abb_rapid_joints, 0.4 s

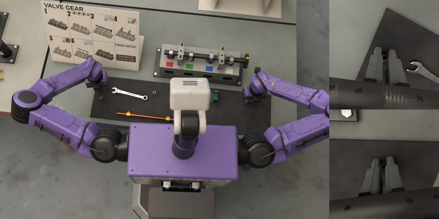R joints 126 69 22 123 63 65 25, 377 -324 14, 0 0 -100, 12 -99 0, 12. L joints 125 69 24 114 70 65 31, 410 364 14, 0 0 -100, 17 -99 0, 12. Torso joints 812. Base. Camera -152 51 1448, 31 1 -95, 3 -100 0
T_ROB_R: MoveAbsJ [125.6,69.3,22.4,123.5,63.2,64.7,25.2], vmax, fine, tool0;
T_ROB_R: g_MoveTo 12.1;
T_ROB_L: MoveAbsJ [124.7,69.4,23.9,114.3,69.9,64.8,30.8], vmax, fine, tool0;
T_ROB_L: g_MoveTo 12.1;
Set_torso [811.5];
Set_base [0.0,0.0,0.0];

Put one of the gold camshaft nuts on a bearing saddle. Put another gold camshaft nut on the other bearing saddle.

T_ROB_R: MoveAbsJ [130.9,70.8,21.3,125.2,64.1,69.0,21.4], vmax, fine, tool0;
T_ROB_R: g_MoveTo 0.0;
T_ROB_L: MoveAbsJ [128.4,70.0,23.8,116.5,69.5,68.3,32.3], vmax, fine, tool0;
T_ROB_L: g_MoveTo 0.0;
